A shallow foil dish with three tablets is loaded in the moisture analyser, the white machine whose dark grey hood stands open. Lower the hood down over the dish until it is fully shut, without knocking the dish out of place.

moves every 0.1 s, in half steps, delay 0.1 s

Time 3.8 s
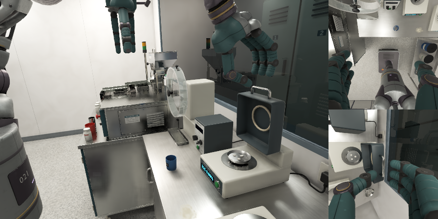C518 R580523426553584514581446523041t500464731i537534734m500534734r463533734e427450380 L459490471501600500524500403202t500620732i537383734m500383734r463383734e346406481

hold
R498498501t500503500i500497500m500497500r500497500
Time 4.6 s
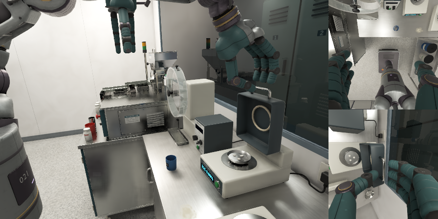C518 R585530427552584514581446523028t500470732i537526735m500526735r463526735e431457382 L459490471501600500524500403202t500620732i537383734m500383734r463383734e346406481

R512522504t500504500i500495500m500495500r500495500
R507516501t500504500i500495500m500495500r500495500
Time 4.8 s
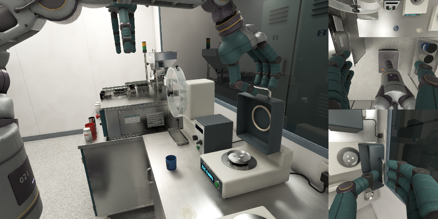C518 R587533428552584514581446523023t500472731i537524735m500524735r463524735e434461383 L459490471501600500524500403202t500620732i537383734m500383734r463383734e346406481

R505508502t500504500i500495500m500495500r500495500
R503508501t500503501i500495500m500495500r500495500
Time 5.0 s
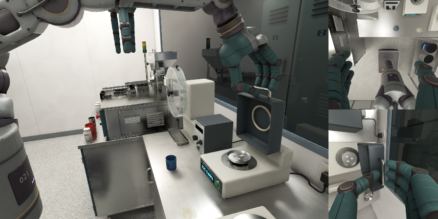C518 R588534428552584514581446523017t500475731i537521735m500521735r463521735e435463383 L459490471501600500524500403202t500620732i537383734m500383734r463383734e346406481

Rt500503501i500495500m500495500r500495500
Rt500502501i500495500m500495500r500495500
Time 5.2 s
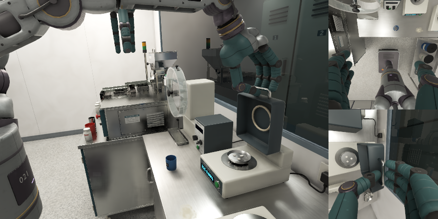C518 R588535428552584514581446523010t500479731i537518735m500518735r463518735e435465383 L459490471501600500524500403202t500620732i537383734m500383734r463383734e346406481

Rt500502501i500495500m500495500r500495500
Rt500497501i500499500m500495500r500495500
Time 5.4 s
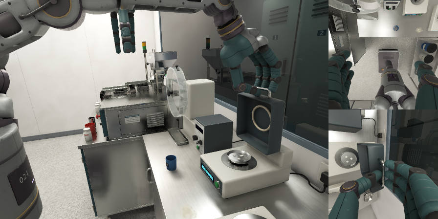C518 R588535428552584514581446523006t500481731i537515735m500515735r463515735e435465383 L459490471501600500524500403202t500620732i537383734m500383734r463383734e346406481

Rt500503499i500497499m500497499r500497499
Rt500513494i500492496m500493496r500493496
Rt500522490i500487494m500488494r500489494
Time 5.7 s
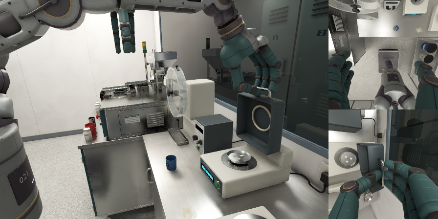C518 R589535428553584514581446523004t500481731i537515735m500514735r463514735e435465383 L459490471501600500524500403202t500620732i537383734m500383734r463383734e346406481

R490500497t500523489i500487494m500487494r500488494
R483498496r500488495
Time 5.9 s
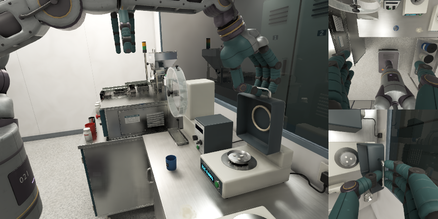C518 R589536428552584514581446523001t500484729i537514734m500513734r463513734e435465383 L459490471501600500524500403202t500620732i537383734m500383734r463383734e346406481

R468500491501500497500t500520491i500487495r500487495
R452504487502500495500e461424490
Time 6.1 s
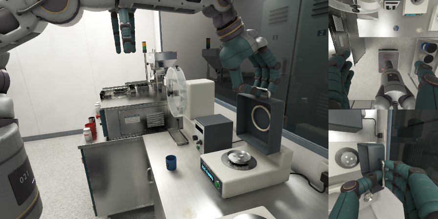C518 R588536428553584514581445523000t500485729i537514734m500513734r463513734e434463383 L459490471500600500524500403202t500620732i537383734m500383734r463383734e346406481

R435508483501500493500
R425516481501500493500
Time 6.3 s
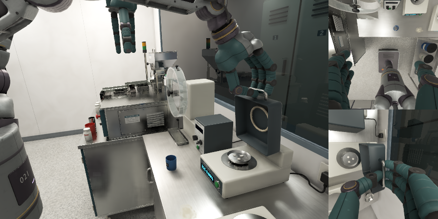C518 R583537427555582515579443522000t500486729i537514734m500513734r463513734e430454381 L459490471500600500524500403202t500620732i537383734m500383734r463383734e346406481

R421522480502498495500
R416532478502498495500
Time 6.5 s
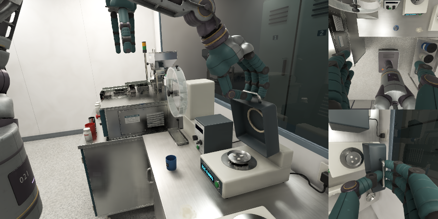C518 R576540425558580516577440522000t500485729i537513734m500513734r463513734e423443379 L459490471500600500524500403202t500620732i537383734m500383734r463383734e346406481

R411540478502500495500
R411550478501500493500
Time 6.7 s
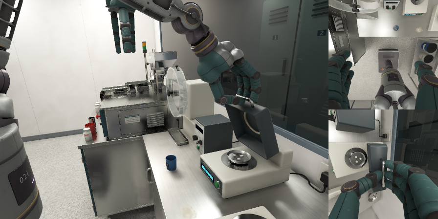C518 R568544423561577518574437521000t500485729i537513734m500513734r463513734e417436376 L459490471500600500524500403202t500620732i537383734m500383734r463383734e346406481

R416556480501500493500
R423562480500500496500
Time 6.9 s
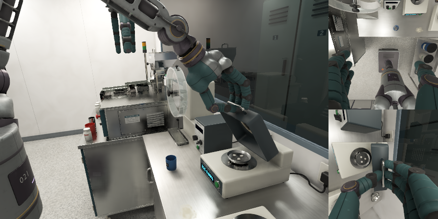C518 R560550420564574519572433520000t500484730i537513734m500512734r463513734e412430375 L459490471500600500524500403202t500620732i537383734m500383734r463383734e346406481

R428568482500500496500
R433574484500500496500
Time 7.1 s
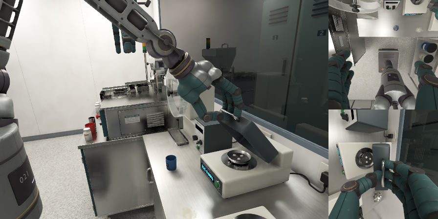C518 R554557418567572519569431520000t500483730i537513734m500512734r463513734e409427376 L459490471500600500524500403202t500620732i537383734m500383734r463383734e346406481

R438582484502500495500
R445586488502500495500
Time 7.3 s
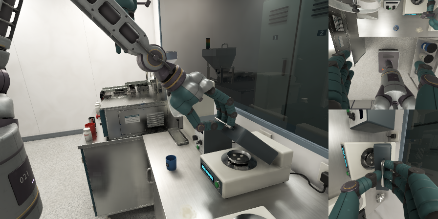C518 R548565417569569520567428519001t500483731i537513734m500512733r463513734e409427377 L459490471500600500524500403202t500620732i537383734m500383734r463383734e346406481

R452590487500500496500t500523488i500488495m500491496r500488495
R459590491500500496500
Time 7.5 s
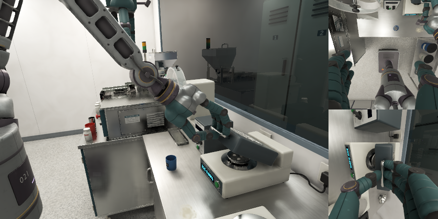C518 R544574416572566521564425518001t500482732i537513734m500511733r463513734e410429379 L459490471500600500524500403202t500620732i537383734m500383734r463383734e346406481

R467588492500502496500
R474582493501502497500
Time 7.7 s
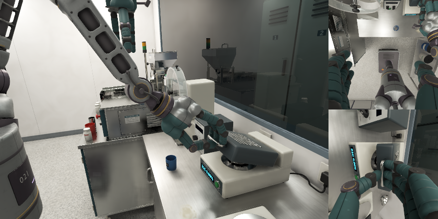C518 R542582415574564521561423517002t500481732i537514734m500511733r463514734e414433382 L459490471501600500524500403202t500620732i537383734m500383734r463383734e346406481

R481576495499500498500
R486568497500500500500t500526487m500492497
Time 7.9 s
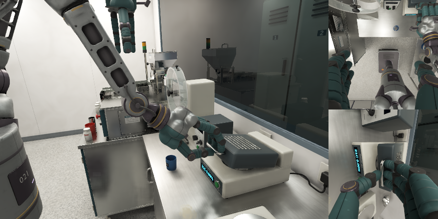C518 R540590415577561522558420516003t500480732i537515734m500511733r463516734e417439386 L459490471501600500524500403202t500620732i537383734m500383734r463383734e346406481

R490560497499500503500
R491548499500500504500
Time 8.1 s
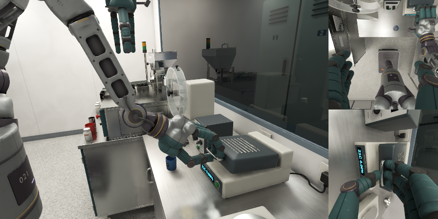C518 R540596415578558522556419516004t500480732i537517735m500512734r463517735e421444388 L459490471501600500524500403202t500620732i537383734m500383734r463383734e346406481

R491536499
R490526497i500482493r500482493
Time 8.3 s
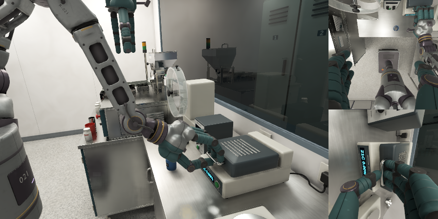C518 R540600415579557522555418515004t500480732i537518735m500512734r463518735e424448389 L459490471501600500524500403202t500620732i537383734m500383734r463383734e346406481

R490522497t500525487i500483493m500488494r500482493
hold
